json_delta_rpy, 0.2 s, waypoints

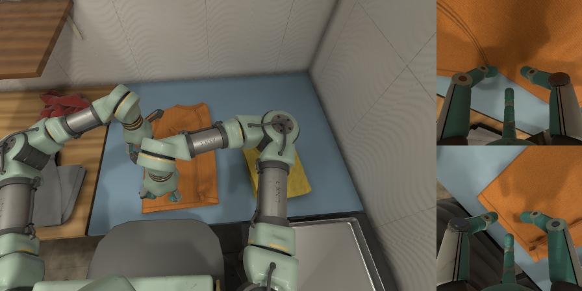R 335 13 68, 1 17 -99, 43 -89 -15, 43, tips 0 -29 146, 25 14 146, -25 15 146. L 508 91 39, 1 0 -100, -30 -95 0, 43, tips 0 30 146, 26 -15 147, -25 -15 147. Base. Camera 93 -147 729, 52 -1 -86, -3 -100 0

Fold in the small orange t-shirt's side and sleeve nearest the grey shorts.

{"right": {"position": {"x": -4.1, "y": 25.2, "z": -10.0}, "rotation": {"roll": -1.6, "pitch": 0.1, "yaw": -3.8}, "grip": 0.31, "thumb": {"thumb_x": 0.0, "thumb_y": -0.1, "thumb_z": -0.1}, "index": {"index_x": 0.7, "index_y": 0.5, "index_z": 0.2}, "middle": {"middle_x": -0.2, "middle_y": 0.3, "middle_z": 0.1}}, "left": {"position": {"x": 21.0, "y": 29.3, "z": 0.0}, "rotation": {"roll": -0.2, "pitch": 0.1, "yaw": 0.6}, "thumb": {"thumb_x": 0.0, "thumb_y": 0.3, "thumb_z": 0.3}, "index": {"index_x": 0.2, "index_y": -0.3, "index_z": 0.1}, "middle": {"middle_x": -0.1, "middle_y": 0.0, "middle_z": 0.0}}, "base": {"forward": -0.3, "left": 0.3, "turn_left": 0.0}}
